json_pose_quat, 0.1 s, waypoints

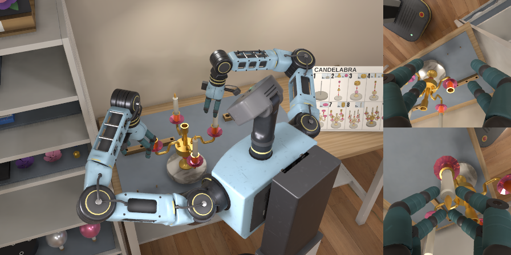R 415 -141 299, 9 11 -99, -60 80 4, 21, tips 19 -18 131, 19 19 131, -19 9 128, -19 -9 128. L 383 221 359, 6 -9 -99, 81 58 0, 65, tips 18 40 131, 19 -41 131, -19 -40 131, -19 40 131. Base. Camera -432 656 1285, 57 -47 -68, -65 -76 -3
{"right": {"position": [0.415, -0.141, 0.299], "rotation": [0.060, -0.316, 0.946, 0.040], "gripper": 0.021, "thumb": [0.019, -0.018, 0.131], "index": [0.019, 0.019, 0.131], "middle": [-0.019, 0.009, 0.128], "ring": [-0.019, -0.009, 0.128]}, "left": {"position": [0.383, 0.221, 0.359], "rotation": [0.046, 0.456, 0.888, -0.026], "gripper": 0.065, "thumb": [0.018, 0.040, 0.131], "index": [0.019, -0.041, 0.131], "middle": [-0.019, -0.040, 0.131], "ring": [-0.019, 0.040, 0.131]}, "base": [0.000, 0.000, 0.000]}

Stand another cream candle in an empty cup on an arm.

{"right": {"position": [0.415, -0.141, 0.316], "gripper": 0.031, "thumb": [0.019, -0.025, 0.131], "index": [0.019, 0.026, 0.131], "middle": [-0.019, 0.019, 0.130], "ring": [-0.019, -0.019, 0.130]}, "left": {"position": [0.383, 0.220, 0.359], "thumb": [0.019, 0.041, 0.131]}, "base": [0.000, 0.001, 0.001]}
